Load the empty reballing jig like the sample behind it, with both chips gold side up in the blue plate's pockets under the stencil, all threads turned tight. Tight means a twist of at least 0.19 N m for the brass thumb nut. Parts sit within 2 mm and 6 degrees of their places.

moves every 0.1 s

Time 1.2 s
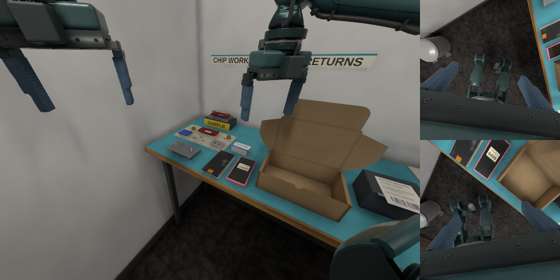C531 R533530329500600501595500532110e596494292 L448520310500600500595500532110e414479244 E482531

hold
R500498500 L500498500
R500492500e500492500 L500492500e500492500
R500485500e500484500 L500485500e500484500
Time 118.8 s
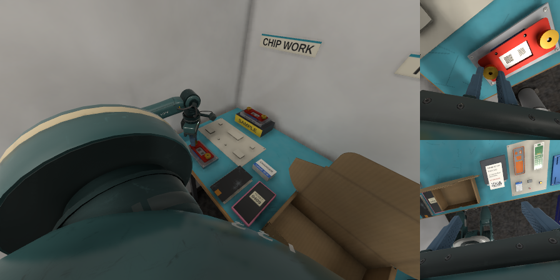C544 R607526232500600501562500422110e592490161 L481618365499600497475497403025e417569328 E552544

L501500500499555500500
L501500499499556500500
L501500498499556500500
L500500498498556500500
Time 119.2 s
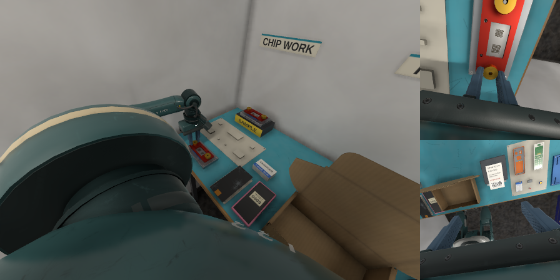C544 R607526232500600500562500422110e592490161 L481618366499600498412498452025e417564330 E552544

L500500497498556500500
L499500497498555500500
L499500497498555501500
L498500497498556501500
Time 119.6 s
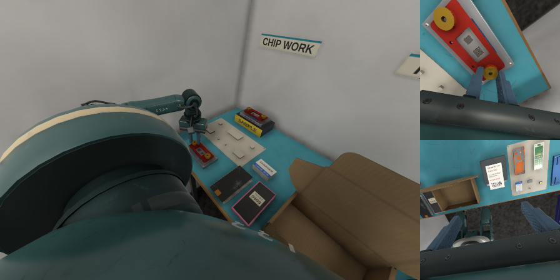C544 R606526232500600500562500422110e592490161 L482618366499600498405500532025e416560331 E552544

L498500497498556501500
L497500497499556501500e498491501
L497500497499555501500
L496500498499555502500
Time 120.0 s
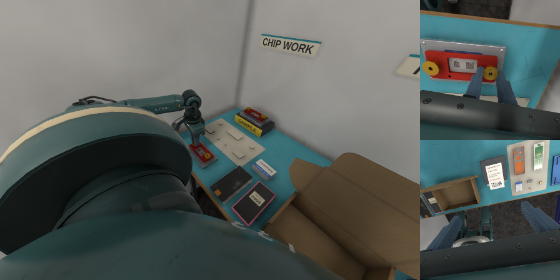C544 R606526232500600500562500422110e592490161 L482619365500600498450502586025e415557332 E552544

L496500499499556502500
L496501499499556502500
L496501500499555501500
L496501500499555501500
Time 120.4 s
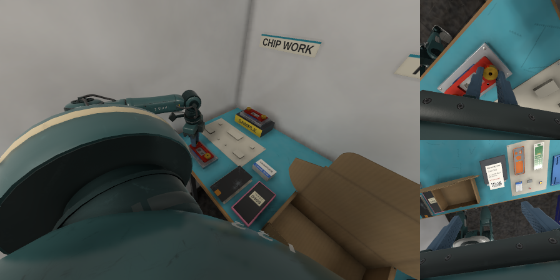C544 R606526232500600501562500422110e592490161 L482619365501600498539502592025e415556332 E552544

L496501501499555501500
L496501502500555502500
L497501502500555501500
L497501502500555501500e500493502
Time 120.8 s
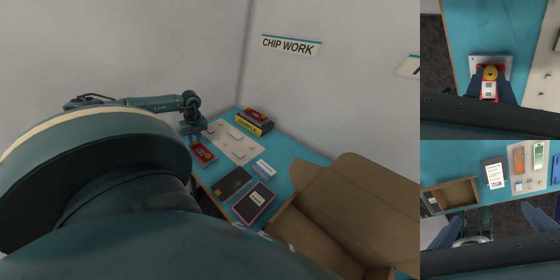C543 R607526232500600501562500422110e592490161 L482619365501600497590501543025e415555332 E552544

L498501503500555501500
L499501503500555500500
L499501503500555500500
L500501503500555500500
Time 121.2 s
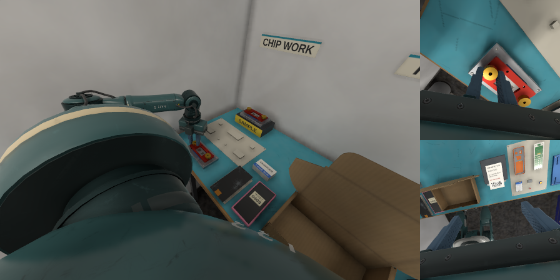C543 R607526232500600501562500422110e593490161 L481619365500600496589498454025e415553333 E552544

L500501503500552500500
L501501502500533499500
L502501502501512499500
hold
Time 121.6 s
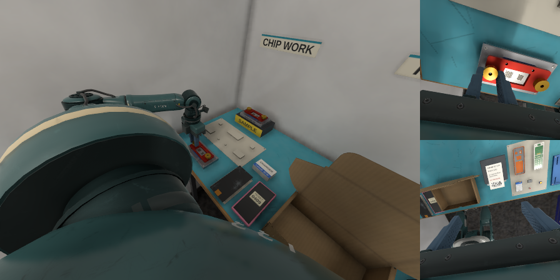C543 R607526232501600501562500422110e593490161 L481619365499600496564498424025e416552333 E552544

hold
L500500500500500500500
hold
hold
hold
L500500500500500500500
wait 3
L501500501500498500508
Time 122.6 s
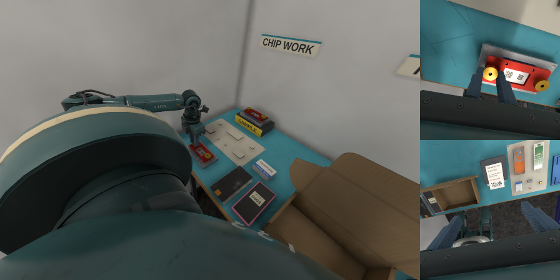C544 R607526232500600501562500422110e593490161 L481619365499600496564498423025e415553333 E552544

L502500502500494499500
L502501502501478499500
L500501500501461500500
L500500499501452500500
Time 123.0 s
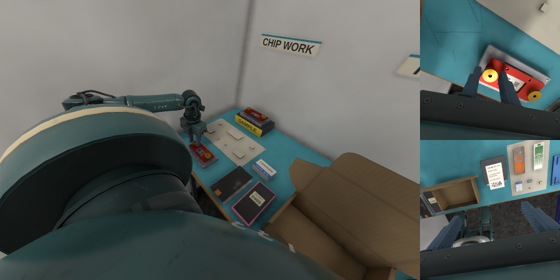C544 R607526232500600501562500422110e592490161 L481619365500600497585498447033e415553333 E552544

L500500500501450500500
L500500501501449500500
L499500501500448500500e500500500
L499500500500449500500
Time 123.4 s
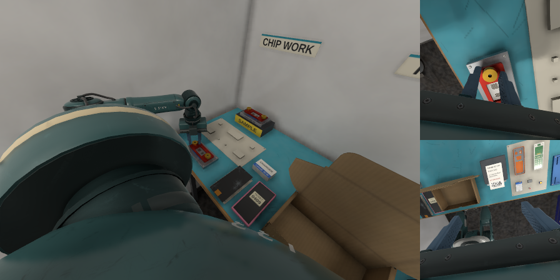C544 R607526232500600501562500422110e592490161 L481619365500600498600500510033e415555332 E552544

L500500500501449500500
L500500500501449500500
L500500499500449500500
L500500500501448500500
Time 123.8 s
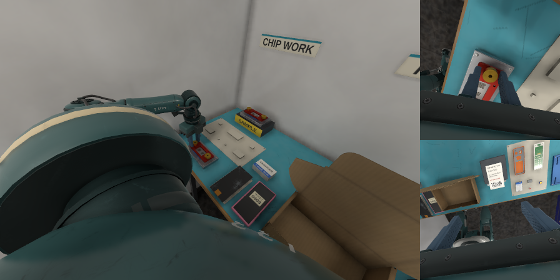C544 R607526232500600501562500422110e593490161 L481619365500600497558502582033e415556332 E552544

L500500500501448501500
L499500500501449501500
L499500501501449500500e500503499
L500500500501449500500
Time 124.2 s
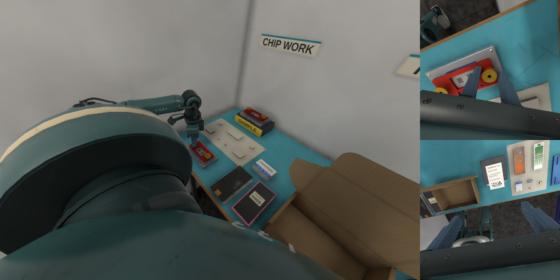C544 R607526232500600501562500422110e592490161 L481619365499600498495502600033e416558332 E552544

L500500500500449500500
L500500500501449500500
L499500500501449500500
L500500500501449500500
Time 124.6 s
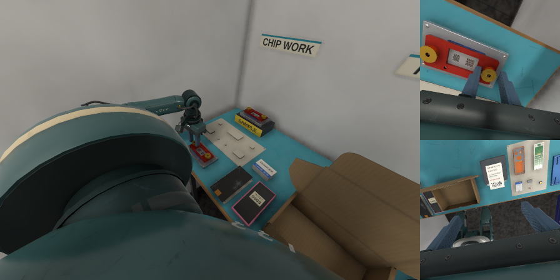C544 R607526232500600501562500422110e592490161 L481619365499600497421501562033e416561331 E552544

L500500500501448500500
L500500500501449500500e501506498
L499500500500453500489
L499500500500471500500
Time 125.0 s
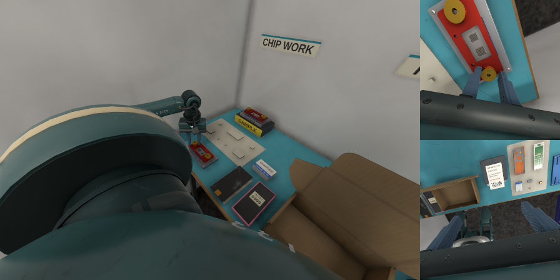C544 R606526232500600501562500422110e592490161 L482619365500600497400500492028e416564330 E552544

L498500500500494501500
L498500500500520501500
L498500500500539501500
L498500500500549501500
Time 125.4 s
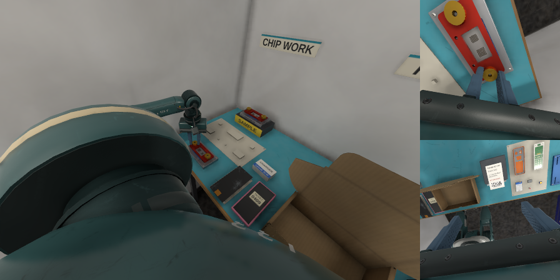C544 R607527232500600501562500422110e592490161 L482619365500600497401500512025e416563330 E552544

L498500500499552501500
L498500500499552501500
L498500500499553501500
L498500500499553500500
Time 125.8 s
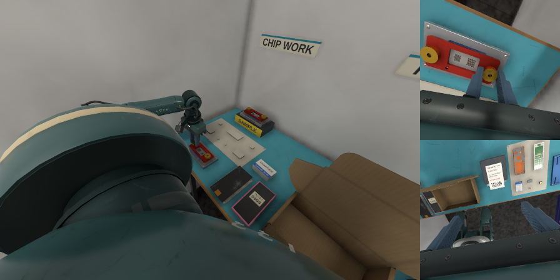C544 R607527232500600501562500422110e592490161 L482619365499600497436502577025e416560331 E552544

L498500500499553500500
L499500500500553501500
L499500500500552501500
L499500500499552500500
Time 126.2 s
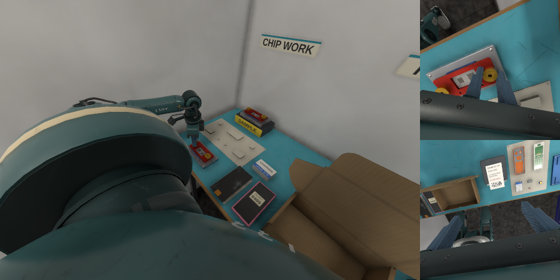C544 R607527232500600501562500422110e592490161 L482619365499600498507502600025e416558332 E552544

L499500500499553500500
L499500500499553500500
L499500500499552501500
L499500500499552501500
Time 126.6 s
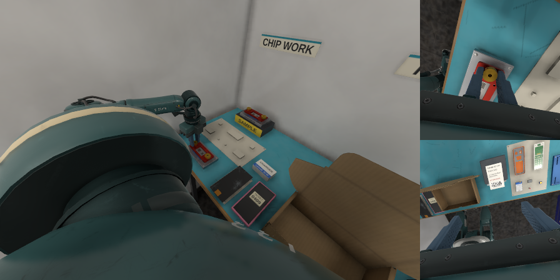C544 R607527232500600501562500422110e593490161 L481619365500600498574501567025e415556332 E552544

L499500500499552500500
L499500500499551500500e500493502
L500500500499551500500
L500500500499552500500
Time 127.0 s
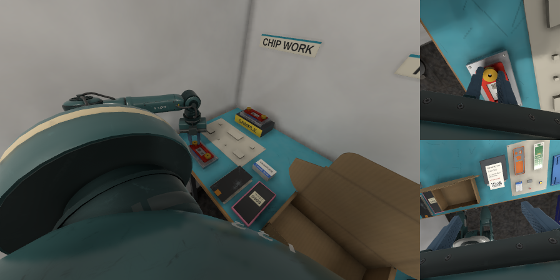C544 R607526232500600501562500421110e592490161 L481619365501600497600499497025e415554332 E552544

L500500500499552500500
L500501500500551500500
L500501500500547500500
L499501500500530500500
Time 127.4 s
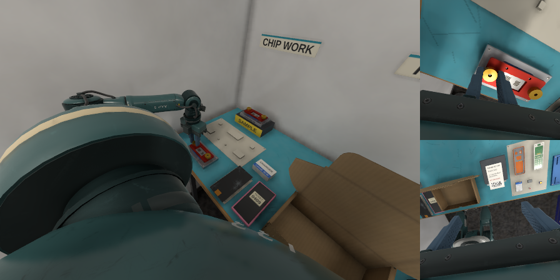C544 R607526232500600501562500422110e592490161 L481619365500600497572498431025e415553333 E552544

L499501500500512500500
hold
hold
L500500500500498500508
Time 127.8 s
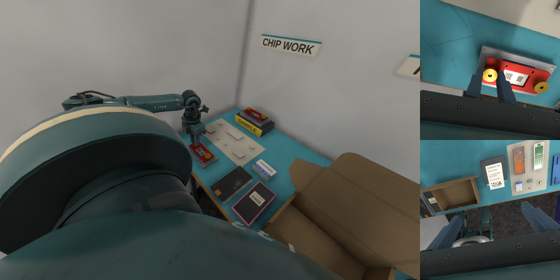C544 R607526232500600501562500422110e592490161 L481619365500600497564498423025e415553333 E552544

L500500500500494500500
L500500500500480500500
L500500500500465500500
L500500500500456501500e501500501
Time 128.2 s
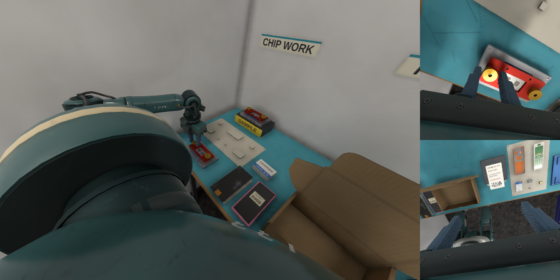C544 R607526232500600501562500422110e592490161 L481619365500600497583498445033e415554333 E552544

L500500500500453501500
L500500500501453500500e499500499
L500500500501453500500
L500500500501453500500
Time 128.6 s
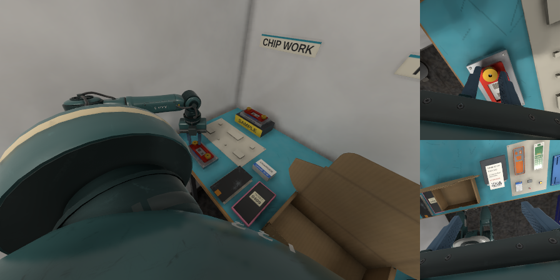C544 R607526232500600501562500422110e593490161 L481619365500600497599500511033e415554333 E552544

L500500501501454500500
L499500500501454500500
L499500500500453500500
L500500500500453500500
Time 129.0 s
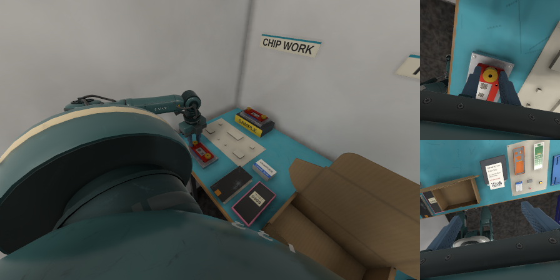C544 R607526232500600501562500422110e593490161 L481619365500600498576502566033e415556332 E552544

L500500500501456500467e501499501
L500500500501473500500
L500500500500494500500
L500500500500515500500
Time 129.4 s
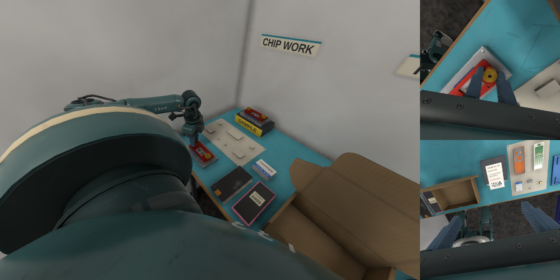C544 R607526232500600501562500422110e593490161 L481619365500600498536502593024e415556332 E552544

L500500500500528500500
L500500500499530500500
L500500500499527500500
L500500500499524500500
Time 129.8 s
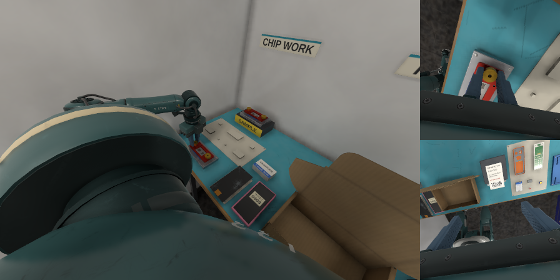C544 R607526232500600501562500422110e593490161 L481619365500600498566502575024e415555332 E552544

L500500499499524500500
L500500499499524500500
L500500499499525500500
L500500499499525500500
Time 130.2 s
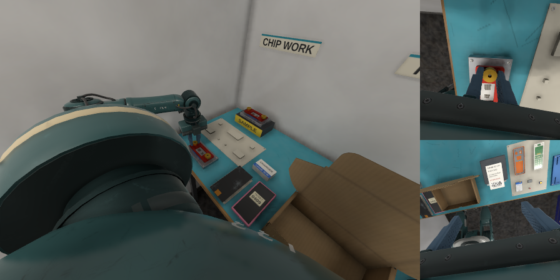C544 R607526232500600500562500422110e592490161 L481619365500600498590501543024e415555332 E552544

L500500499499524500500
L500500499500518500500
L500500500500498500500
hold
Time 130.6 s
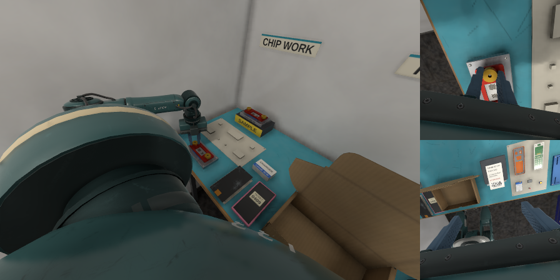C544 R607526232500600500562500422110e592490161 L481619365500600498598500522024e415555332 E552544

hold
hold
hold
L500500500500499500511
hold
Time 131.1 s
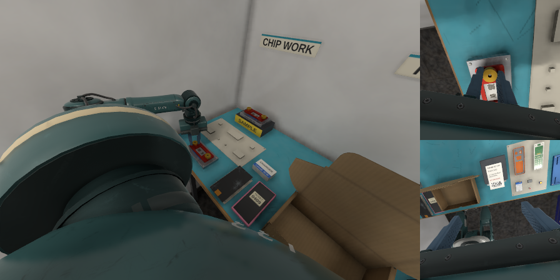C544 R607526232500600501562500422110e593490161 L481619365500600498596500528026e415555332 E552544

hold
hold
hold
L500496500
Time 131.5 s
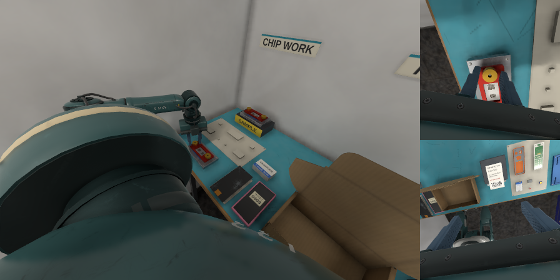C544 R607526232500600501562500422110e593490161 L481619365500600498596500528035e415555332 E552544

L500491500
L503488495500499500500
L508487490500498500500
L515490482500496500500
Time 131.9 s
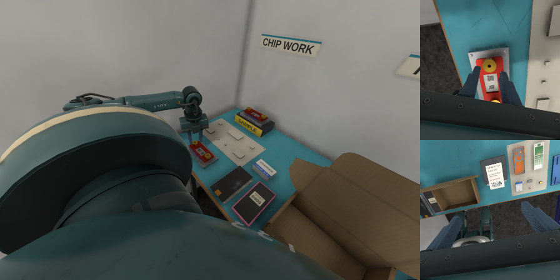C544 R607526232500600501562500422110e593490161 L484614362500600498595500530035e415555332 E552544

L521494474500494500500
L524498469500493500500
L525500469500493500500
L522505473500494500500
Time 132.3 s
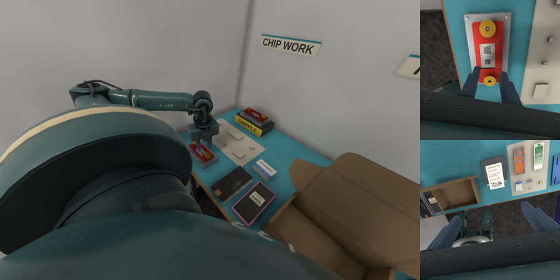C544 R607526232500600500562500422110e593490161 L493613351500600498592501539035e420548338 E552544

L517510478499495500500
L509513486
L503512495
L501509499
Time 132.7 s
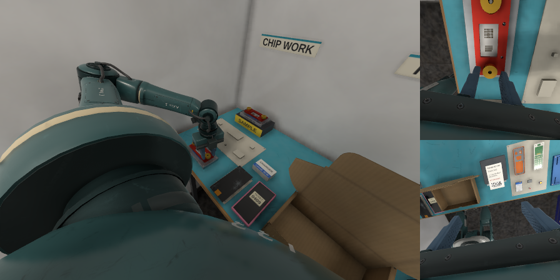C544 R607526232501600500562500422110e593490161 L497618345499600497590502543035e427537343 E552544

hold
hold
hold
L498500501500500500497
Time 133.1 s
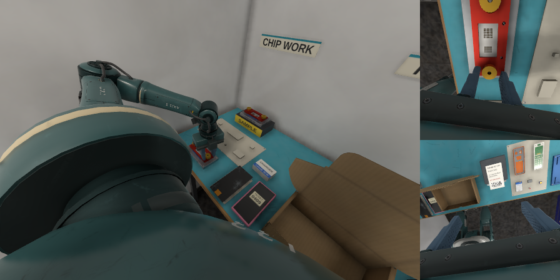C544 R607526232500600501562500422110e593490161 L497618345499600497590502543035e427537343 E552544

L497500502500499500465
hold
hold
hold
L499500501500502500500
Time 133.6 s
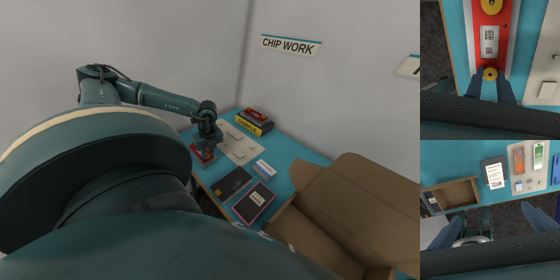C544 R607526232500600501562500422110e592490161 L496618345500600497590502544024e426538343 E552544

L499500501500511500500
L499500501500521500500
L500500500500500500500
hold
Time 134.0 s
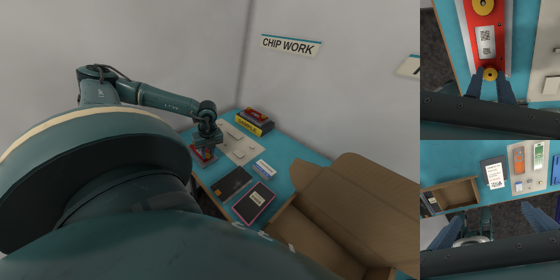C544 R607526232500600501562500422110e592490161 L496618345500600497594501534024e426539343 E552544

hold
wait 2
L500500500500499500516
hold
hold
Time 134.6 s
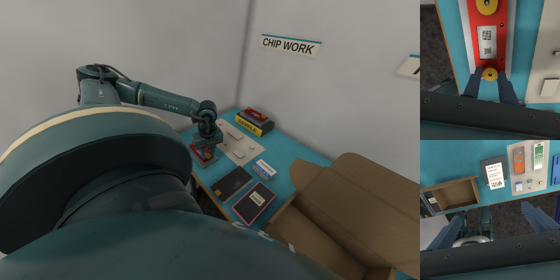C544 R607526232500600501562500422110e593490161 L496618345500600497592501539034e426539343 E552544

hold
hold
L499495500
L499488500500500500530
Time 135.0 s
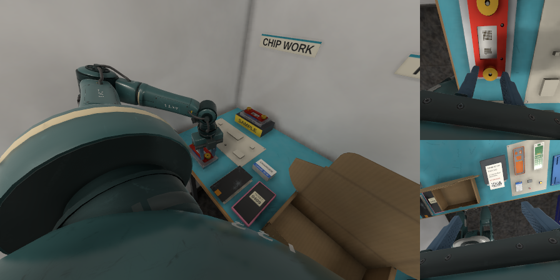C544 R607526232500600501562500422110e592490161 L496618345500600497592502539040e425539342 E552544

L500479500
L501470499
L502465495
L503464491
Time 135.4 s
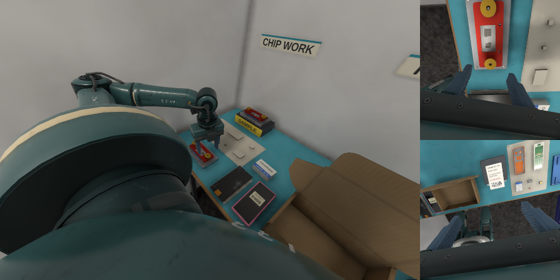C544 R607526232500600501562500422110e593490161 L497606344500600496592501539069e422544340 E552544

L504469489501500501500
L504477490
L503487493
L501495497
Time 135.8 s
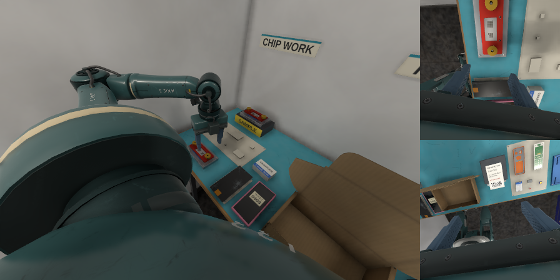C544 R607526232500600501562500422110e592490161 L498596341499600498592502539070e424540341 E552544

hold
hold
hold
hold
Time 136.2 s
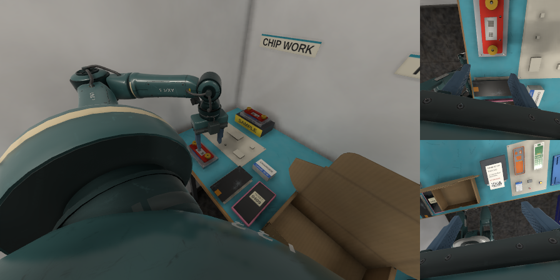C544 R607526232500600501562500422110e593490161 L498595340499600497592502538070e424540341 E552544

hold
hold
hold
hold
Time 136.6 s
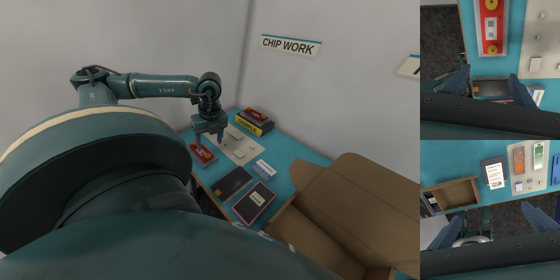C544 R607526232500600501562500422110e593490161 L498595340499600497592502538070e424540341 E552544

done
